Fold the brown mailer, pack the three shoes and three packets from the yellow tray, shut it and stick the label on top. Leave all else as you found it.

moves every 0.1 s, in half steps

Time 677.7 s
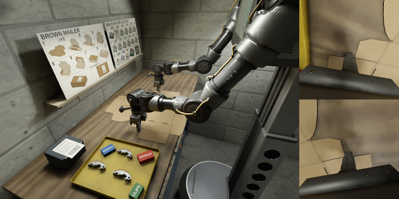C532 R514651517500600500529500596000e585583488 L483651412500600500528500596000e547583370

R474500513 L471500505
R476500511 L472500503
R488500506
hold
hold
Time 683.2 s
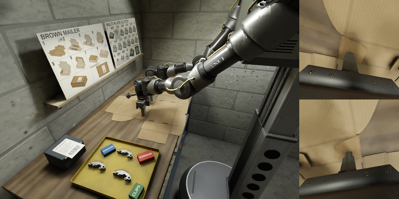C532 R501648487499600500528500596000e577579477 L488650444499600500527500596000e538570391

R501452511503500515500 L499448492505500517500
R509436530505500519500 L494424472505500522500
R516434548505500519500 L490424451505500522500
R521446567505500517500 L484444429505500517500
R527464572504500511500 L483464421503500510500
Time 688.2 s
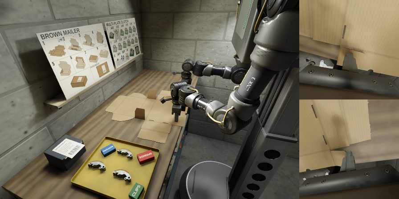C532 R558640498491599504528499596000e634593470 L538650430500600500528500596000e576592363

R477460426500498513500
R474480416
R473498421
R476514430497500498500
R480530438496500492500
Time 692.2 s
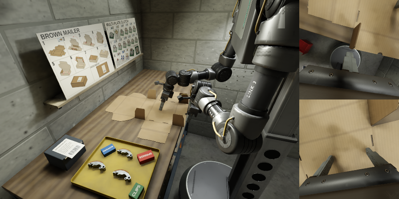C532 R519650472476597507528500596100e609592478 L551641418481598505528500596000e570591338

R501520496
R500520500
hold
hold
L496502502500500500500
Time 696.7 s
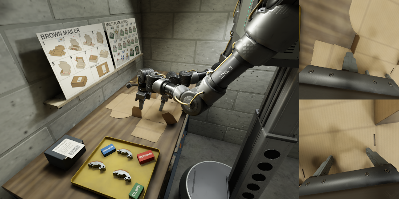C532 R519650471474596507528500596100e609592478 L486631437481598505528500596000e546580377

L551500487503500512500
L550508486503500512500
L547512486504500511500
L548516487504500511500
L537514491504500508500
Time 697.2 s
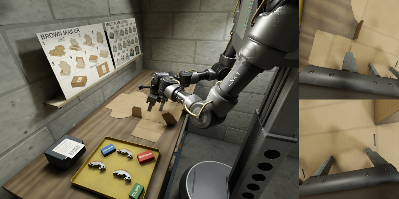C532 R519650471474596507528500596100e609592478 L499633433471595508528500596000e553587364

L519510495
hold
hold
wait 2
L499502502
L498502503
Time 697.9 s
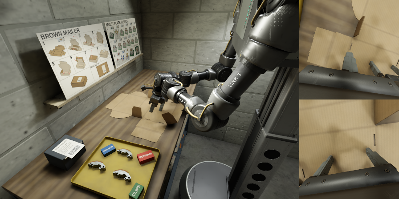C532 R519650471475596507528500596100e609592478 L500633433471595509528500596000e554587361

hold
hold
hold
R507466508500500503463
R512416517501500506460
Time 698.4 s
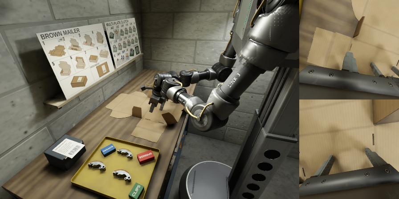C532 R519647472474596508528500596089e610592478 L500634433471595509528500596000e554587361

R517380536503500515460
R532390556505498519460 L502500501
R551440578507500521472
R563496585505500522500
R573548560507500521500e621500486
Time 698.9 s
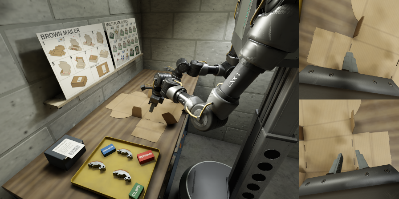C532 R529632487459591511528501596039e626592485 L500634434471595509528500596000e554587361

R571574520506500518500e608492496
R548580497e568492508
R520570498
R488544503
R467524510
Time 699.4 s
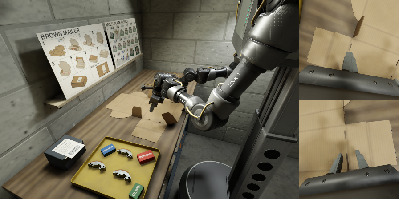C532 R536644488454588513528500596039e639591483 L500633433471595509528500596000e554587361

R452526513
R444530517502500501490
R445534515502500507500
R453534511504500511466
R473532505504502511500
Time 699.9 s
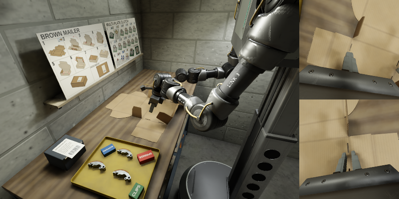C532 R523647491453587512527501596008e627593482 L499634433471595509528500596000e554587361

R490528500504502511500
R501530498
R500524500
R502524501
hold
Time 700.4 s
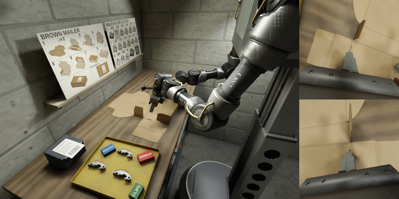C532 R522650491451586513528501596000e626593482 L500633433471595509528500596000e554587361

R503524500
hold
hold
R498496480499514494510 L477464513498514496500
R492472455497528485527 L453434524496528492500
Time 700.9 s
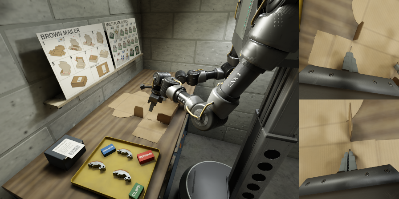C532 R523650491453587514530501595001e625593482 L499632434471595509531500595000e554587362

R483468421491526475500 L422436541498526493500
R483482408489514469540 L404470547
R489508410488502470540 L392496553498502499500
R494520427490500477540 L392510553498500499500
R499526456494500485540 L406532545498500496500
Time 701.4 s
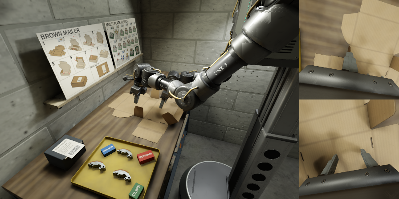C532 R520648471475596511541500591077e609592477 L475625446477597510542500591000e541577381

R500524480498500493530 L422554538498500493500
R502522497498500499500 L453568521496500492500
R502522501 L483568505496498492500
R502524501 L502554497
hold
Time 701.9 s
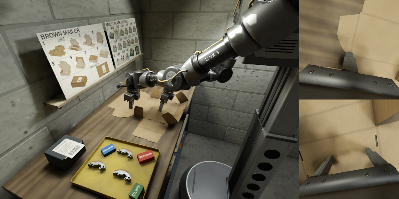C532 R519650469476596511541500591099e607591474 L468639449483598508541500591000e529563392

L497510500500500500500
hold
hold
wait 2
L493502502
L493504502
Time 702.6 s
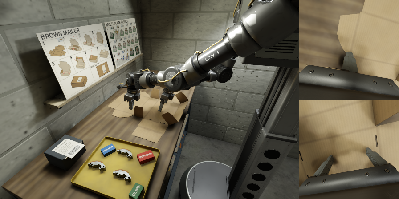C532 R519650469476596511541500591099e607591474 L468639449483598508541500591000e529563392

hold
hold
hold
L514502496
L527500488
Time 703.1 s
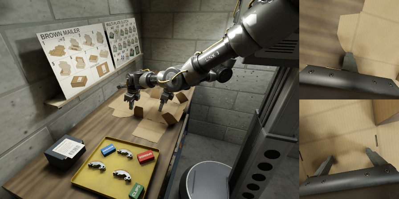C532 R519650469476597511541500591099e607591474 L469639449483598508541500591000e530563392

L534492486
L527482485
L532478485
L540478481
L547480479
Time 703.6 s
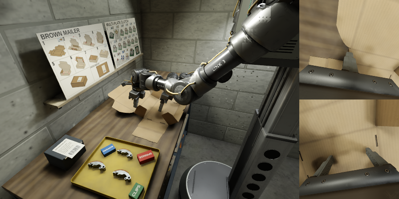C532 R519650469476597510541500591099e607591474 L477633445482598508541500591000e538573385

L551486474
L554494474499500502500
L554504474501500506500
L554512474502500507500
L550518476504500508500
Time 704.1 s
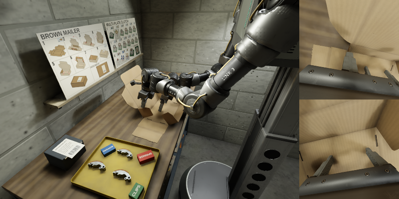C532 R519650469476596511541500591099e607591474 L489630440477597510541500591000e548582375

L549522477504502508500
L545526479504502508500
L530520488
L512514494499500502500
hold
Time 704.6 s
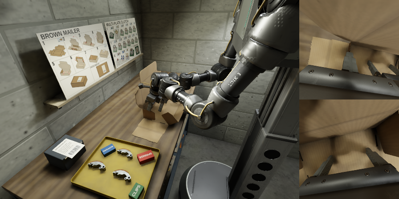C532 R519650469476596511541500591099e607591474 L497633436472595513542500591000e554587364

hold
L497506500
R507494508500500500466
R512444520502500504500
R523398536503500510460
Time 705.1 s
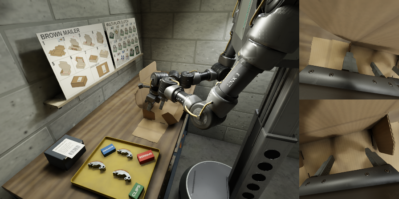C532 R521647471476596511541500591096e609592477 L497633436472595512542500591000e554587364

R531376548505500517460
R550410562508500519460
R566464578510500520473
R578524566510500520500
R579562526508500519500
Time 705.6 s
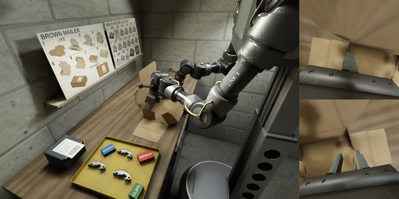C532 R535633486460590518541500591040e625590499 L497633436472595512542501591000e554587365

R562578495507500513500
R533578490
R500560500
R475534509
R461516517e478506485
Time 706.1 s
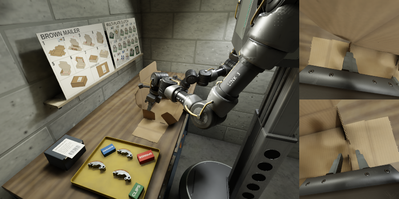C532 R538646486456588520541500591040e636590495 L497633436472595512542500591000e554587364

R451520523499500502500e470506486
R447524525500500503490
R450526522502500507500
R460526515505500509460
R479522507505500509500
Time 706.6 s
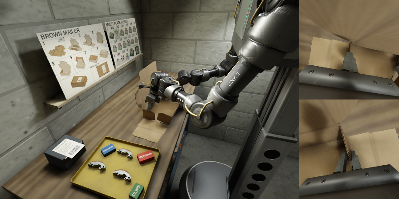C532 R527648490455587520541500591009e628591492 L497633436472595512542501591000e554587364

R493522499504500508500
R503528500
R501534498
hold
hold
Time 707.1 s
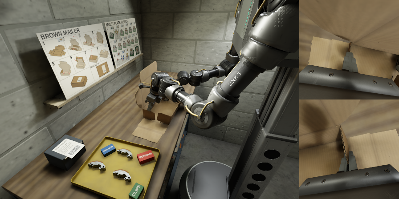C532 R527649490454586521542500591002e627591492 L497633436472595513542500591000e554587364

hold
R501528498503498505511
R501526498
R500520500
R499516502
R496516502
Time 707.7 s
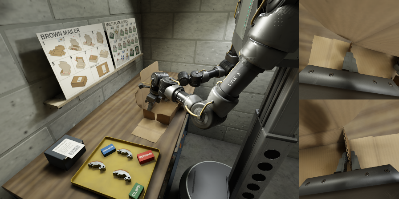C532 R527650490454586521541500591013e627591492 L497633436472595512542500591000e554587364

R492516504
hold
hold
hold
R495520503500500503486
R495522503
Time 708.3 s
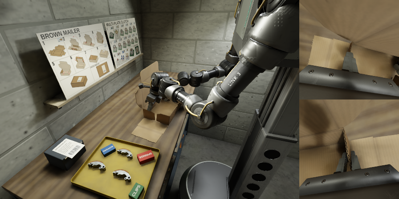C532 R526650490453586521541501591013e627591492 L497633436472595512542500591000e554587364

hold
hold
hold
hold
hold
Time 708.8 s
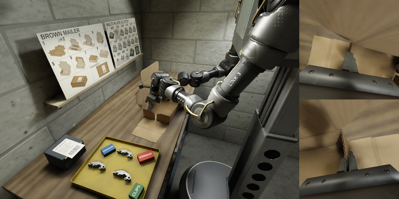C532 R526650491453585523543500590003e626591492 L497633436472595512542501591000e554587364

hold
R495522496 L491476470499504494500
L485452435497508490500
L473462395495506491500
L466502379495504493500
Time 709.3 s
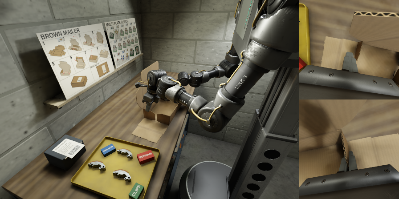C532 R526650491453585522543500590002e627591492 L495627423476596512545500589000e560589364

L459538368493500489500
L455556373492500484500
L457578387487500477500
L461592408485500473500
L471594439485500473500
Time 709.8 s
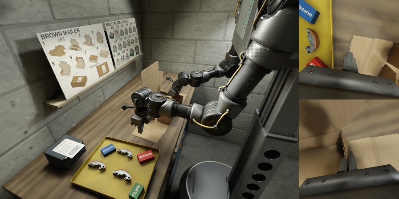C532 R526650491453585522542500591002e627591492 L486643396492600504545500589000e560589361

L485576473489500479500
L497550498491500488500
L499526507
L499510507498500499500
hold
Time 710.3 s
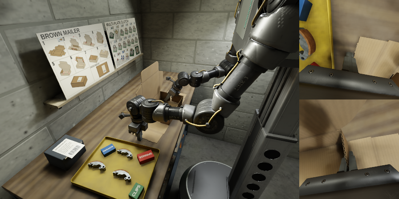C532 R526650491452585522542500591002e627591492 L485651394500600500545500589000e553587361

hold
L500502510
L503502515
L503494515
L501484508
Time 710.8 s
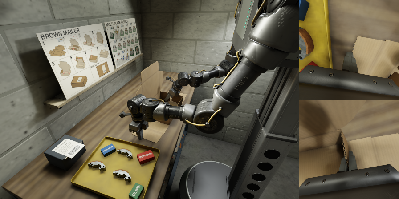C532 R526650491452585522542500591002e627591492 L486650396500600499545501589000e554587361

L501472508503500505500
L503464512507500511500
L507458521512500517500
L509456527517500521500
L512458533520500523500
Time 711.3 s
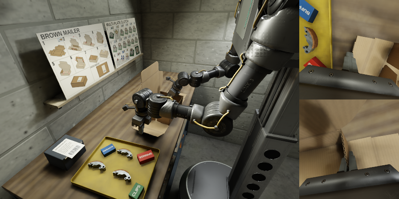C532 R526650491453585522542500591002e627591492 L487641398488599507545499589000e561590360

L513466538521500525500
L518490545521500525500e550512478
L520518549521500522500e537510463
L523550551517500514500
L520564549514500508500
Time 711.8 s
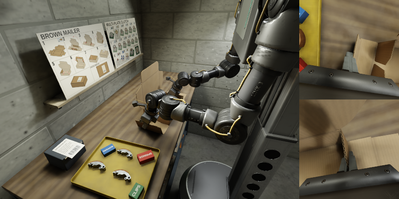C532 R526650491452585522542500591002e627591492 L491640406472594520545494589000e571592353

L517546539509500505500
L517536534504500501500
L514522524501496498500
L514508518504492498500
L514494518507484498500
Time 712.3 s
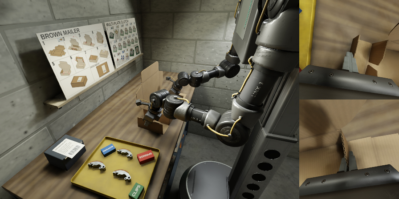C532 R526650491452585522542500591002e627591492 L494640412467591524539490591000e572592351

L517482521512478497510
L516476518515472497508
L514474511516470492526
L515478510513468490500
L519482512514466488536
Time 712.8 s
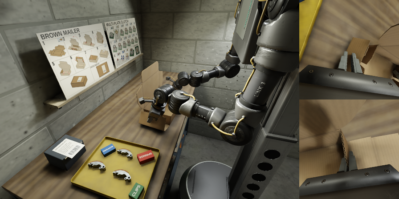C532 R526650491452585521542500591002e627591492 L498634415466590526516479596019e576593353

L526490515513466490500
L530496524513468490537
L530500536510470490500
L527502547509472492510
L522504553507478495500
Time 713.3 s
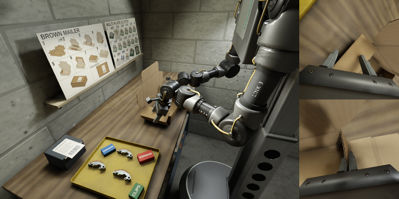C532 R526650491452585522542500591002e627591492 L504633420466590525491470595065e576593351

L516506554502486497500
L511504554497498500500
L505506552490510503488
L494510546484520510500
L484514536482526514480
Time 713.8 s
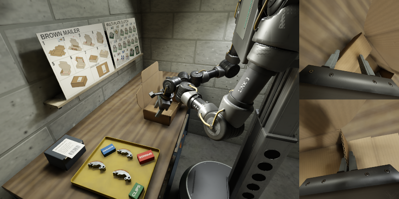C532 R526650491452585522542500591002e627591492 L507634433463590521495475597051e564591353

L484524520480532515500
L490532510484534513493
L493538502486536512500
L496540502486538512491
L496538499484538513500
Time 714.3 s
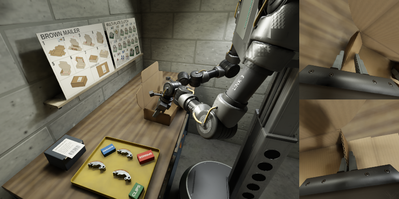C532 R526650491452585522542500591002e627591492 L505639434458589520521488597032e556589352

L496538499484538513477
L493530492482532514500
L493526492480528515500
L495524493485516509500
L495526493492506504500
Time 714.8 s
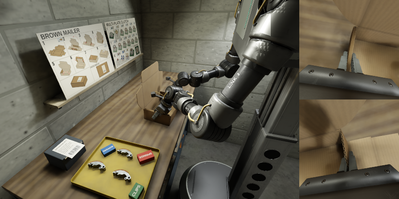C532 R526650491452585522542500591002e627591492 L504644432453586520545504589013e550587348

L497526495
L497528495496500499497
L497534495496500499497
L495538496
L495542496
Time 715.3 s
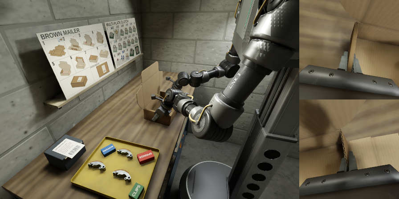C532 R526650491452585522542500591002e627591492 L504647432453586520545504589011e551587348

L495546496
hold
L494538498
hold
hold
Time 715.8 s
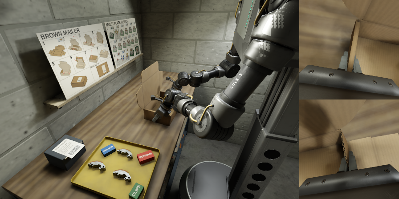C532 R526650491452585522542500591002e626591492 L505649432455587519545504589011e552587349

L492536497499500504496
L491534498499500504508
hold
R498516499 L491534498
R498504499500498500538
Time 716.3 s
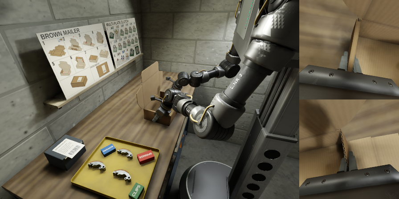C532 R526650491452585522542500591002e626591492 L505649432456588518545504589011e552588350

R498500499
hold
hold
R497502500
R502472497498496503500
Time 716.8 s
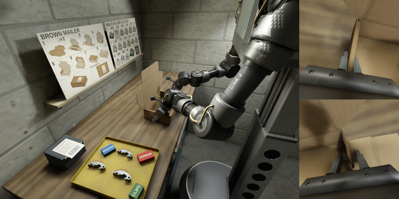C532 R527649490452585521541500591040e627591492 L505649432456588518545504589011e552588349

R510424490494492508500
R518380486490488513500
R522366485490486513491
R529392515493490505500
R535434563501498493500
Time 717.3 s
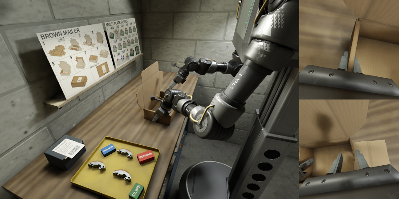C532 R533623490445582512533509594033e638591491 L505649432456588518545504589011e552588349

R544482609508508481500
R551510629511512473491
R548538632506514467480
R546568620493516457500
R542594599480516448489
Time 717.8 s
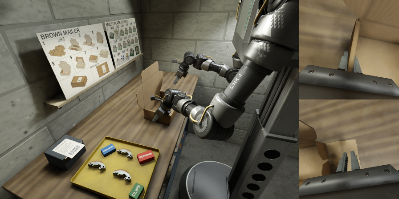C532 R546630517468593517542498591004e629593469 L505649432456588518545504589011e552588350

R537610582472516445500
R527606559471510449500
R514590534477498461500
R501562508486492476500
R494536495
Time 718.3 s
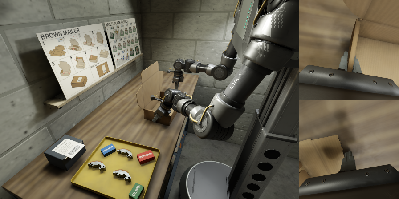C532 R551650526499600500543500590000e612592481 L505649432456588518545504589011e552588349

R491516493498498496500
R494508498
hold
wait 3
R493504502
R490506503
